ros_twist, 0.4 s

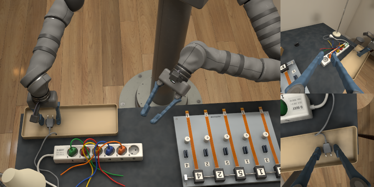R 716 -121 20, 5 4 -100, 60 -80 0, 48. L 573 232 200, 84 -13 -53, -15 -99 0, 26. Camera 1077 498 1248, -45 -28 -85, -55 83 3

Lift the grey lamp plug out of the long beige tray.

right_twist: {linear: {x: 0.001, y: 0.000, z: 0.006}, angular: {x: 0.00, y: 0.00, z: 0.00}}
right_gripper: {position: 0.039}
left_twist: {linear: {x: 0.000, y: 0.000, z: 0.000}, angular: {x: 0.00, y: 0.00, z: 0.00}}
left_gripper: {position: 0.026}
